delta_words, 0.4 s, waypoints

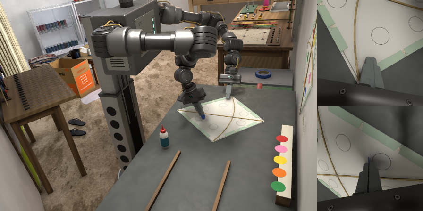R 118 675 1034, 33 93 -16, -84 36 39, 0. L 288 697 1195, -24 82 -52, -91 0 41, 0. Base. Camera 713, -7 50 86, 99 14 0

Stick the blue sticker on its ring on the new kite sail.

R left 15 down 14 away 7 tipaway 6 tipleft 13 close 1 L down 3 tipaway 0
